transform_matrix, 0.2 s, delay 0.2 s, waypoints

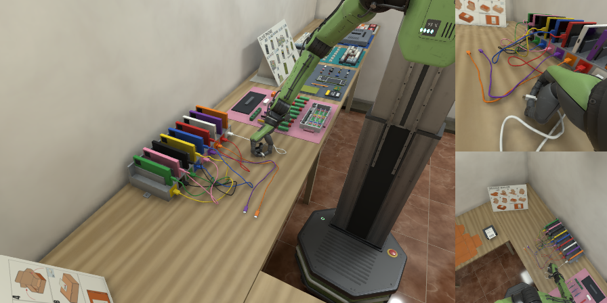R 230 -423 -3, 30 36 -88, 76 -64 0, 0, tips 18 35 107, 19 54 109, 7 43 74, -10 40 66. Base. Camera 1056 40 789, -61 -48 -63, -60 80 -2
matrix: 0.571 0.765 0.298 0.230 0.676 -0.644 0.358 -0.423 0.466 -0.003 -0.885 -0.003; gripper: 0.000; thumb: 0.018 0.035 0.107; index: 0.019 0.054 0.109; middle: 0.007 0.043 0.074; ring: -0.010 0.040 0.066
base: 0.000 0.000 0.000

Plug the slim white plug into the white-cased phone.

matrix: 0.573 0.764 0.296 0.231 0.676 -0.645 0.357 -0.424 0.464 -0.005 -0.886 -0.004; thumb: 0.019 0.041 0.102; index: 0.020 0.049 0.104; middle: 0.007 0.043 0.071; ring: -0.010 0.040 0.063
